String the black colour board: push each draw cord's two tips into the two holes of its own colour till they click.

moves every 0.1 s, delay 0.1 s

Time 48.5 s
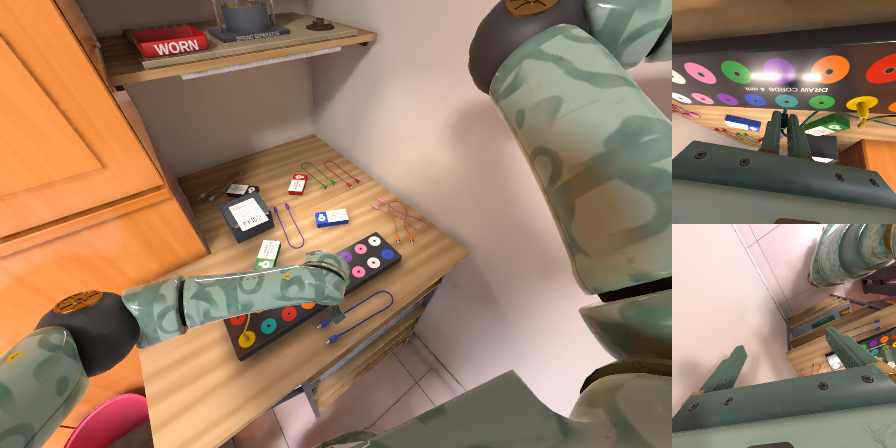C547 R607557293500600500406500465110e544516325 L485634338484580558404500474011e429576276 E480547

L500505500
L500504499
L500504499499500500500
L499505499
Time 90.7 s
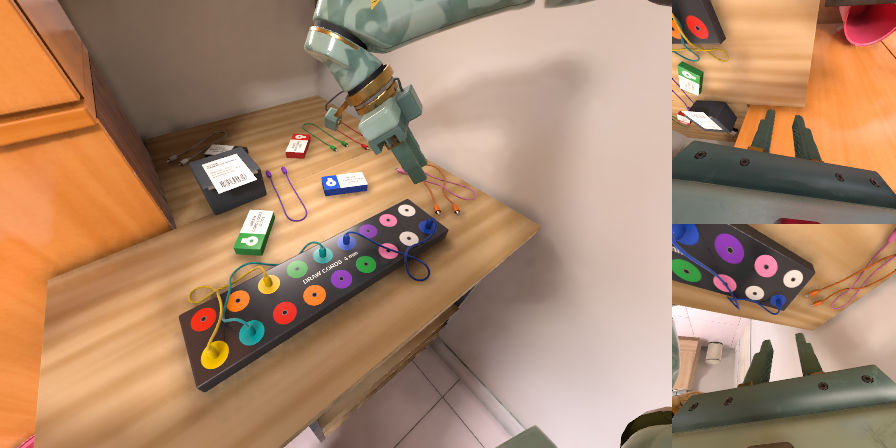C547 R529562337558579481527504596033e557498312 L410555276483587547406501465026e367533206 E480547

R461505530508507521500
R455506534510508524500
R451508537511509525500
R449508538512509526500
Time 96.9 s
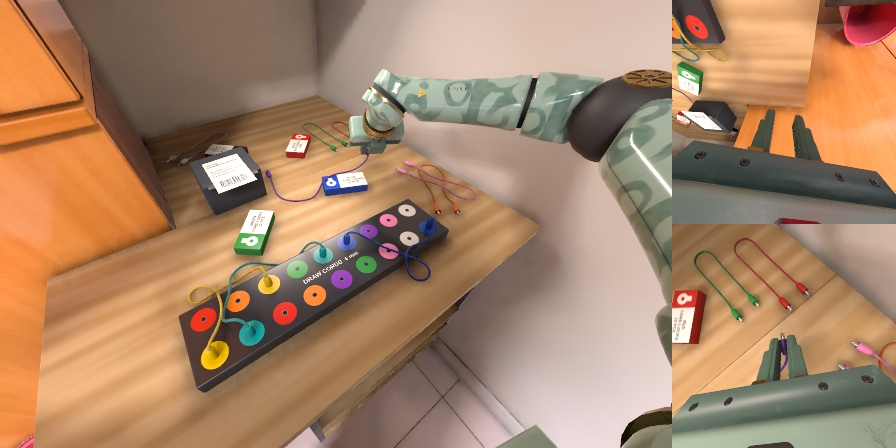C547 R517590395494581558600501510011e579534321 L410556276483587547406501465026e367533205 E480547

R500509499
R500506499
hold
R500501500500500500515
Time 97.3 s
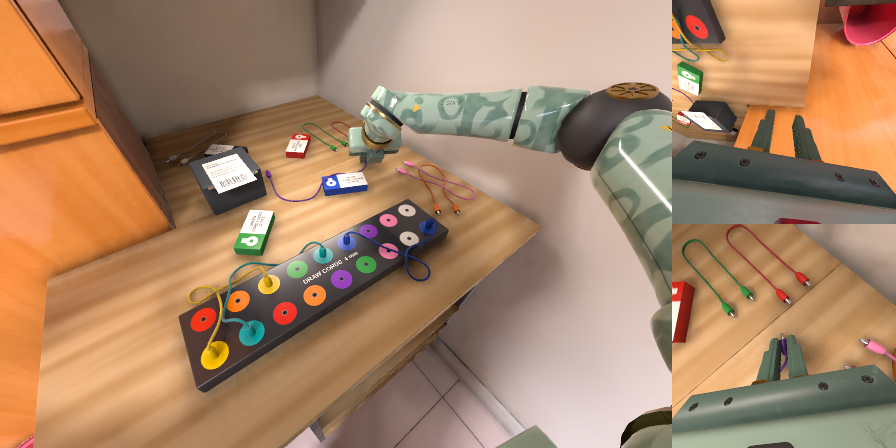C547 R517594395494581558600500510011e578536321 L410556276483587547406501465026e367533206 E480547

hold
hold
hold
hold
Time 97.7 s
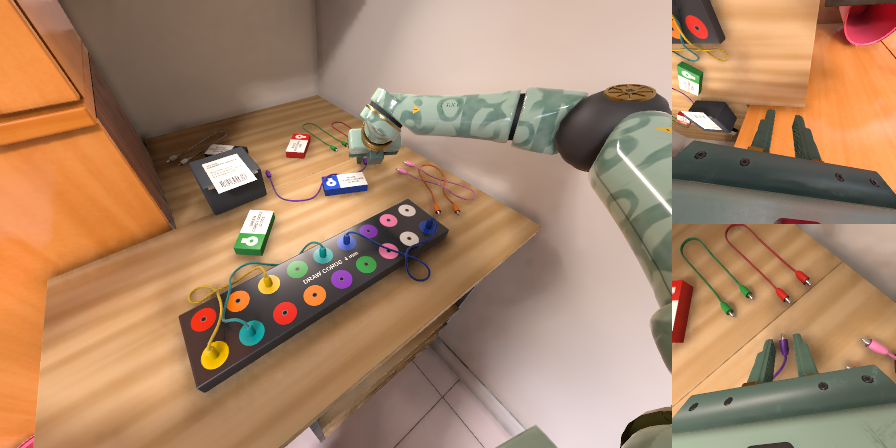C547 R517595395494581558600500510026e578536321 L410556276483587547406501465026e367533205 E480547

hold
R500486499502501500500e501490499
R500475498503502500500
R500476496504502500500
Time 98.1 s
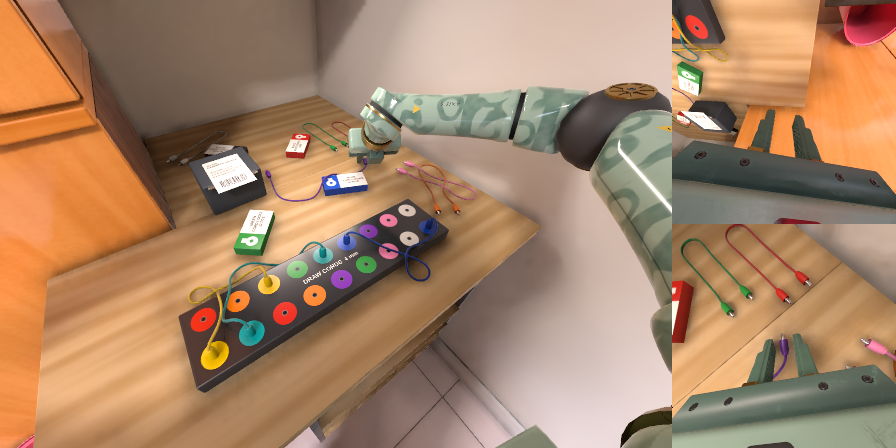C547 R517591395494580560600500509026e579532321 L410556276483587547406501465026e367533205 E480547

R500488495504502500500
R500500497
R500507499
R500507500
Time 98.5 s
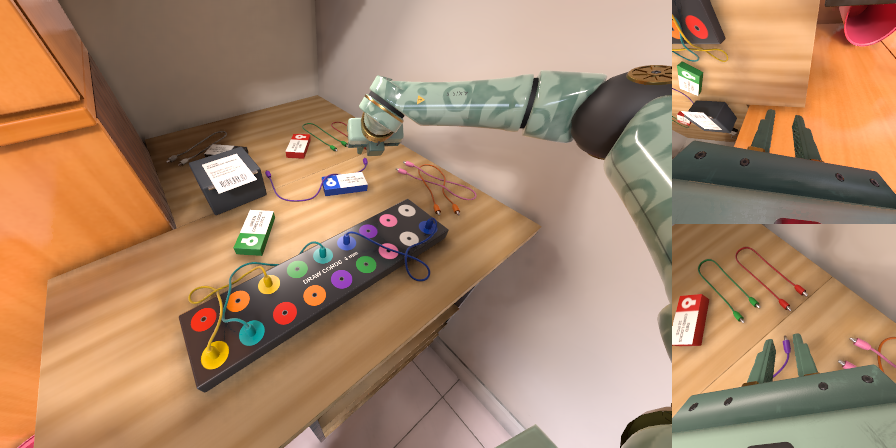C547 R517588394496577563600500507026e580532321 L410556276483587547406501465026e367533206 E480547

hold
hold
hold
R500499499
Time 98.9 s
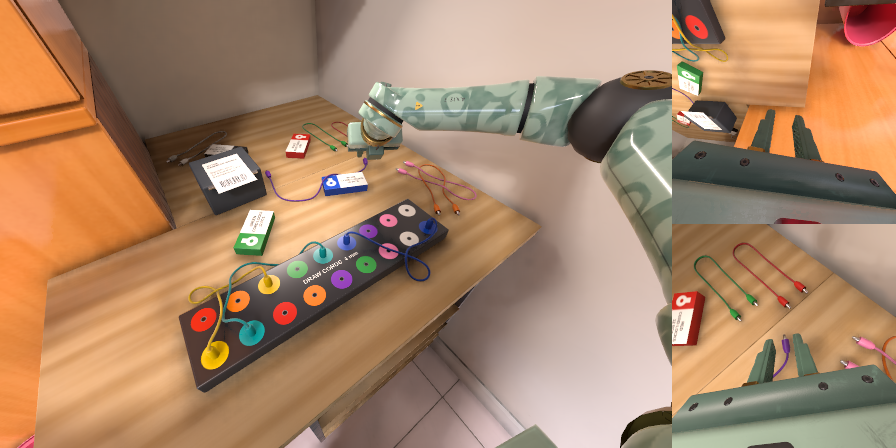C547 R517589394496577563600500507026e580532321 L410556276483587547406501465026e367533206 E480547

hold
hold
R500505499500502500500
R500511499500503500500
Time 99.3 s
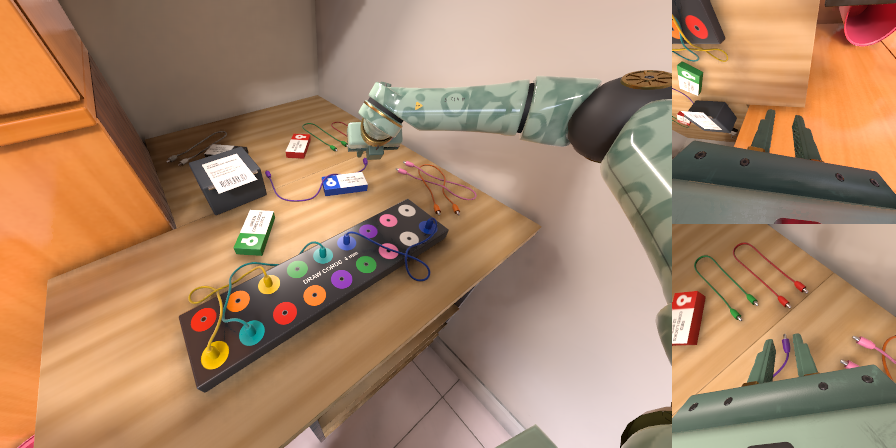C547 R517589394496577563600500507026e579533321 L410556276483587547406501465026e367533206 E480547

R500514499
R501511500
R501508500
R500505499
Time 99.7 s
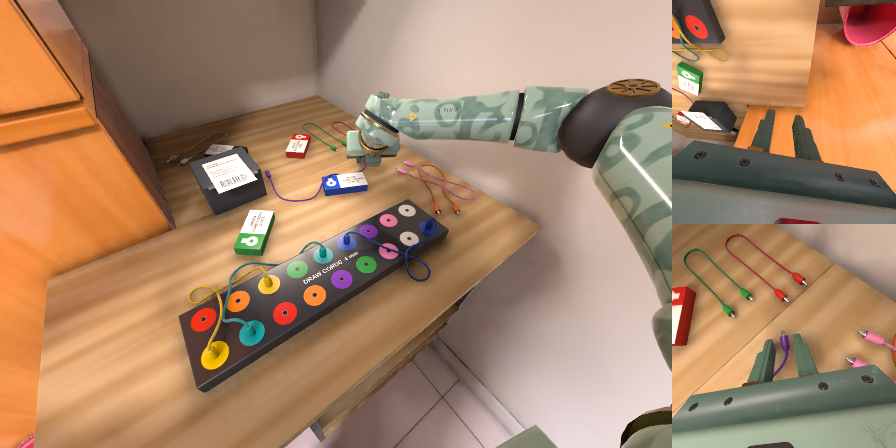C547 R517594394497578563600500504026e578535321 L410556276483587547406501465026e367533206 E480547

R500503499
hold
hold
R500501499499500500474
hold
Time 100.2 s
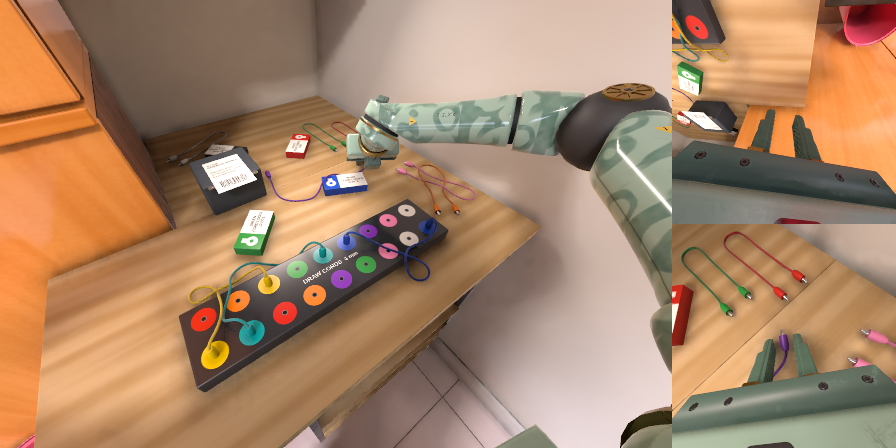C547 R517595394497577563600500504025e578536322 L410556276483587547406501465026e367533206 E480547

hold
R502501500
hold
hold
R501491499
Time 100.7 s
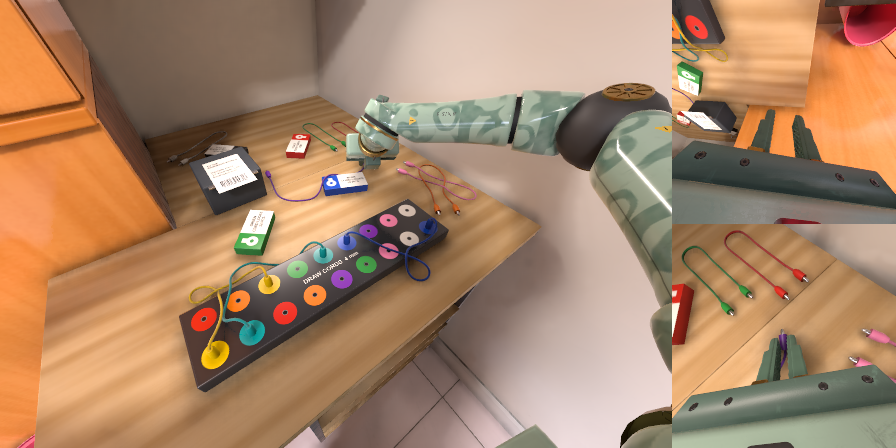C547 R517595394497578563600500504011e578536321 L410556276483587547406501465026e368533206 E480547

R501480496
R497469487498497500500
R494466477495493500500
R491467469491489499500
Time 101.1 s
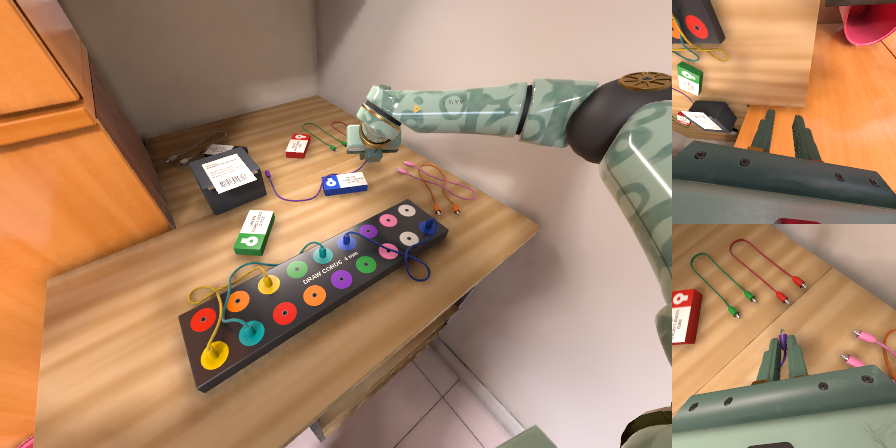C547 R516586390495579561600500507011e581530320 L410556276483587547406501465026e367533205 E480547

R490470463487485498500
R488470456484481496500
R487470451483478494500
R485471447482477493500e495473495
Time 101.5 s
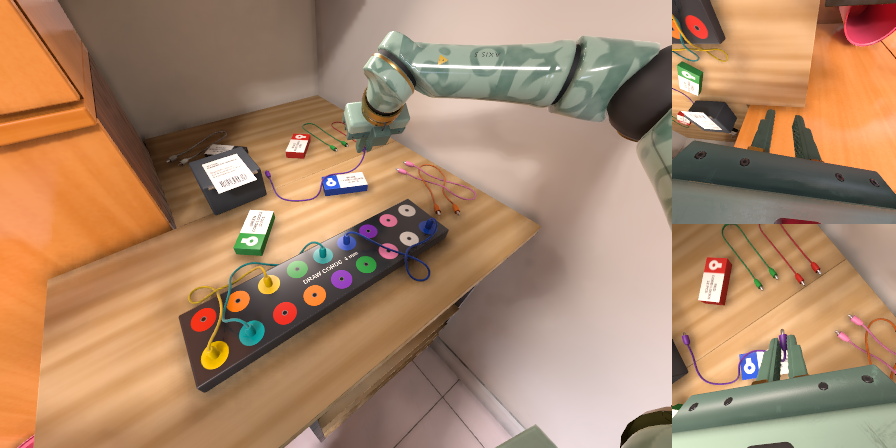C547 R512573374486589543595500531011e584521317 L410556276483587547406501465026e367533205 E480547

R484472445482476492500
R484472444482476490500
R484472445483476488500
R483472444484476487500
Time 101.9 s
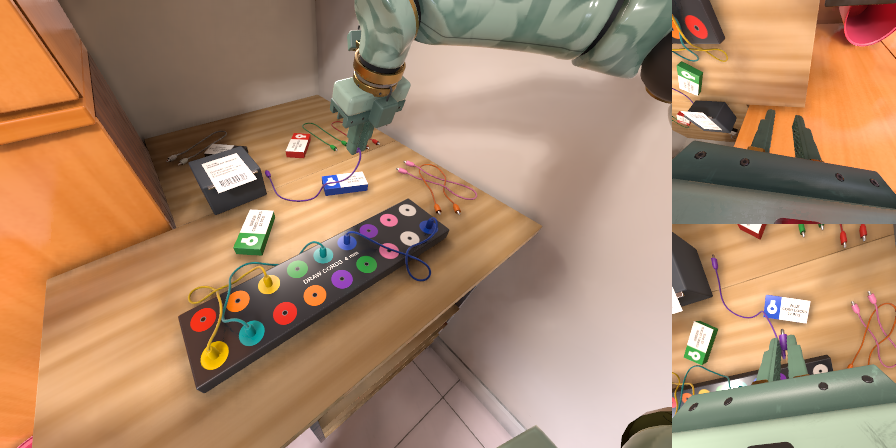C547 R506561351488598516579500561011e578509315 L410555276483587547406501465026e367532205 E480547

R483472443486475486500
R484472444487476485500
R484472444489476483500
R483472444490476482500
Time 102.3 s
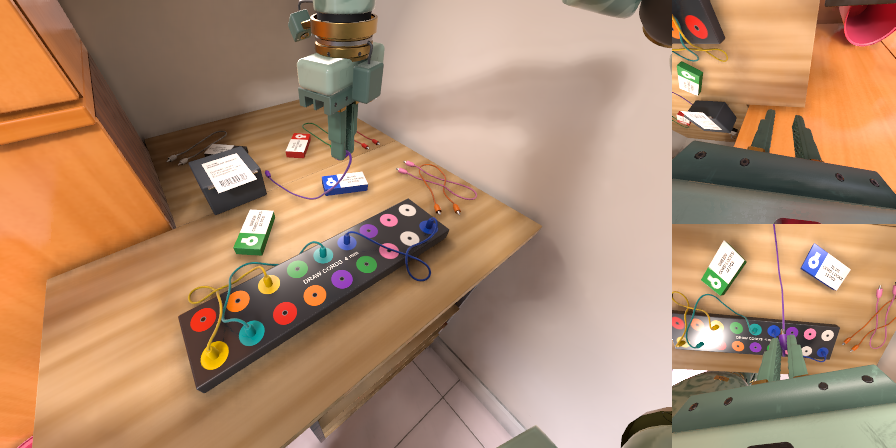C547 R499550328507600496553500585011e564497312 L410555276483587547406500465026e367532206 E480547

R483473443492476482500
R484474443493477482500
R486479444495477481500
R492497451497477481500
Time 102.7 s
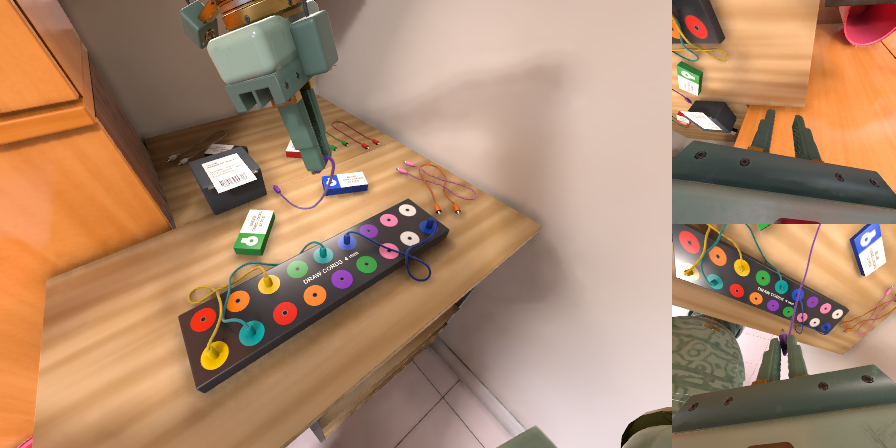C547 R493538304535594493520500598011e544484300 L410555276483587547406501465026e368532206 E480547

R499517461498477481500
R508537485499477481500
R514549508501478482500
R516552518503479484500
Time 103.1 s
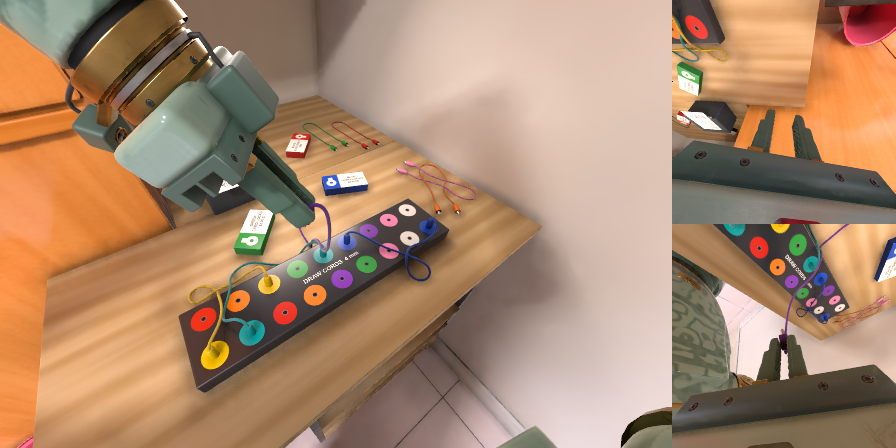C547 R494548293559580508486500599011e530486296 L410555276483587547406501465026e368533206 E480547

R515549518504480485500
R512543514504484489500
R508539511503488492500
R505535508502493496500
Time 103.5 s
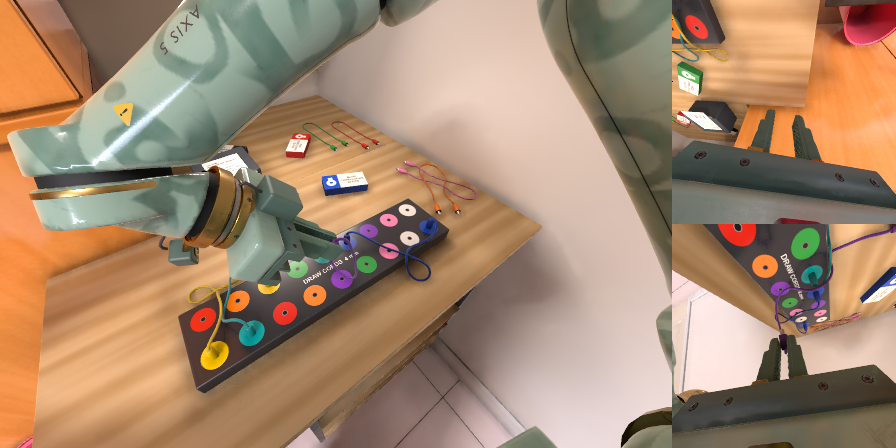C547 R500568300569566529461500592011e521494298 L410555276483587547406501465026e368532206 E480547

R503530504
R502522501
R501516500
R500509500
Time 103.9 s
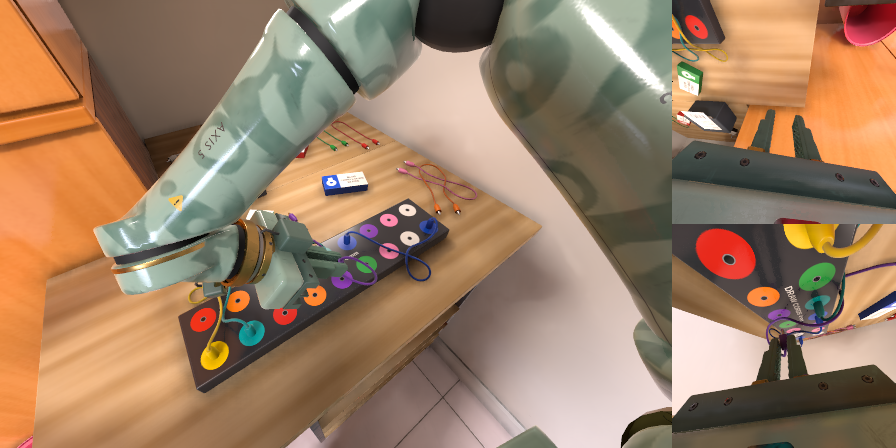C547 R501580301569564533457500590011e518502301 L410555276483587547406501465026e368532205 E480547

hold
hold
hold
hold
R502500499498500499500
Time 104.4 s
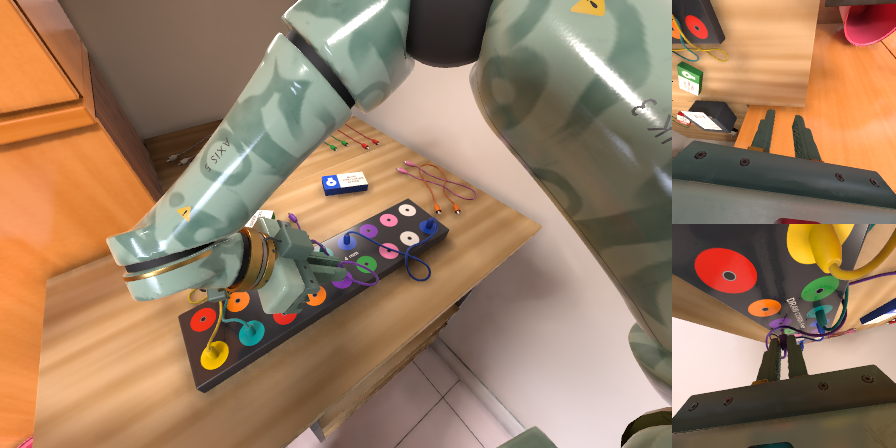C547 R501582301569564533457500590011e518502301 L410555276483587547406501465026e368532205 E480547

R504501498497500499500
R505502497497500499500
R504502497497500499500
R503503498498500499500
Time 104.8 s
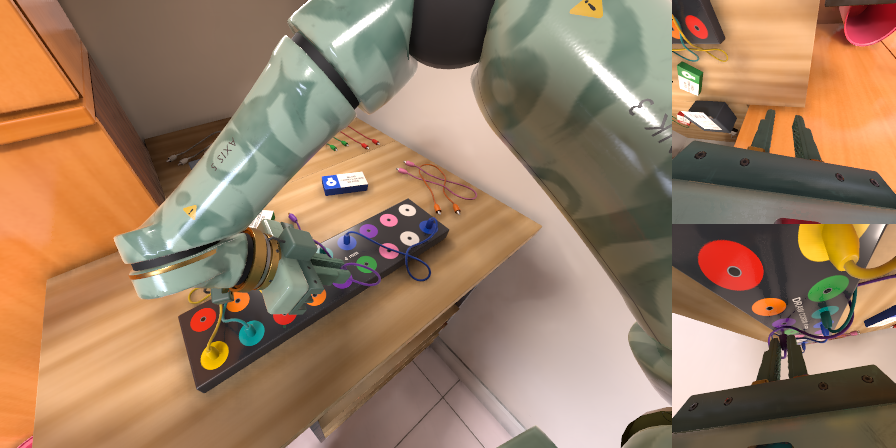C547 R502583301570564530457505590011e518503302 L410555276483587547406501465026e368532205 E480547

R502504500
R502503502
R503502504
R504500506
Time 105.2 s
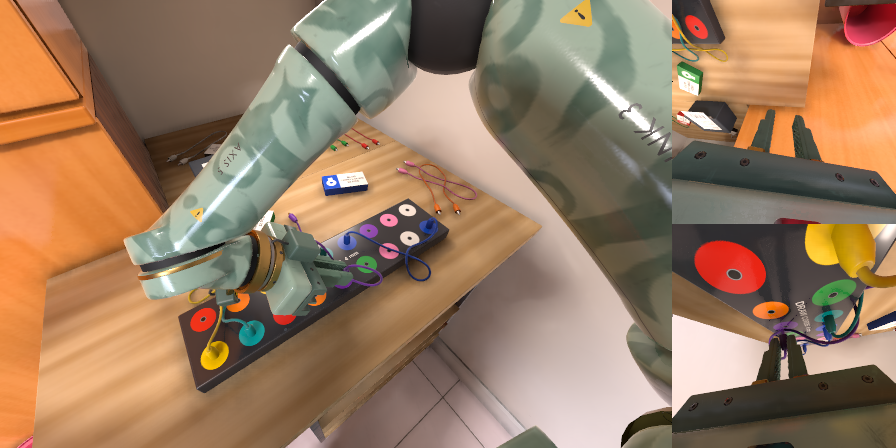C547 R503584301571564529457506590011e519504303 L410555276483587547406501465026e368532206 E480547

R504500506
R503499506
R503499506
R504499506
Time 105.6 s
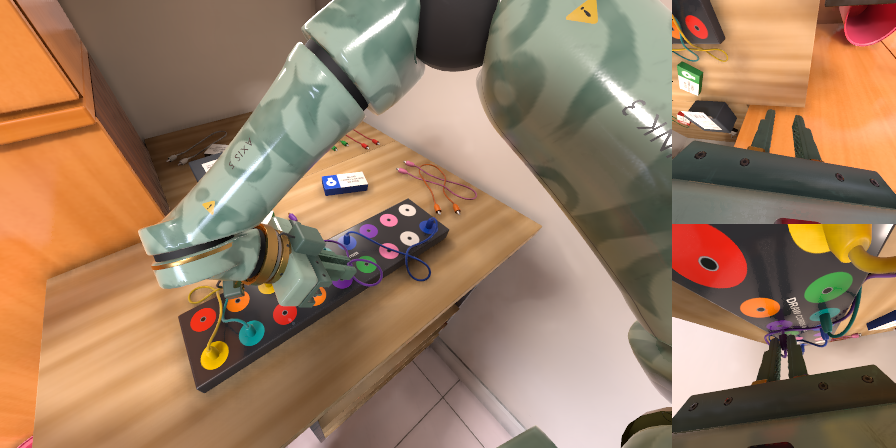C547 R504584304571564529457506590011e520503304 L410555276483587547406501465026e368532206 E480547

R504499505
R501498501
R498496496
R492493491
